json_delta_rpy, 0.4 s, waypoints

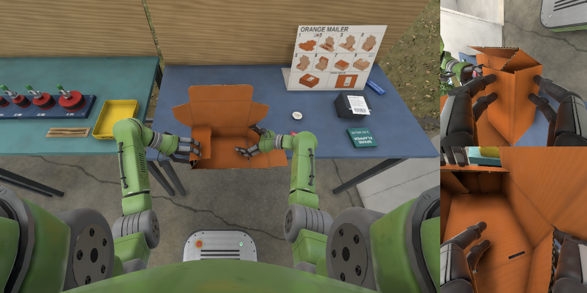R 532 -100 819, 36 80 -48, 93 -33 16, 90, tips 18 -53 147, 18 53 146, -18 54 147, -18 -52 147. L 442 110 852, 2 -73 -68, -2 68 -73, 61, tips 19 40 147, 18 -37 146, -18 -37 146, -18 35 147. Base. Head 0 60. Camera 95 1 1515, 50 0 -87, 0 -100 0

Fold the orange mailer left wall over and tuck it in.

{"right": {"position": {"x": -3.8, "y": 1.3, "z": -11.6}, "rotation": {"roll": -1.4, "pitch": -1.4, "yaw": 0.6}, "grip": 0.60, "thumb": {"thumb_x": 0.0, "thumb_y": 0.2, "thumb_z": -0.8}, "index": {"index_x": 0.0, "index_y": -5.3, "index_z": 1.1}, "middle": {"middle_x": 0.0, "middle_y": -1.2, "middle_z": 0.3}, "ring": {"ring_x": 0.0, "ring_y": -9.0, "ring_z": 0.0}}, "left": {"position": {"x": 3.9, "y": -4.3, "z": -14.8}, "rotation": {"roll": 18.8, "pitch": 0.9, "yaw": 0.3}, "grip": 0.36, "thumb": {"thumb_x": 0.0, "thumb_y": -8.0, "thumb_z": 0.0}, "index": {"index_x": 0.0, "index_y": -2.4, "index_z": 0.9}, "middle": {"middle_x": 0.0, "middle_y": -1.7, "middle_z": 0.5}, "ring": {"ring_x": 0.0, "ring_y": -7.5, "ring_z": 0.1}}, "base": {"forward": 0.0, "left": -0.2, "turn_left": 0.0}, "head": {"pan": 0.1, "tilt": 0.0}}
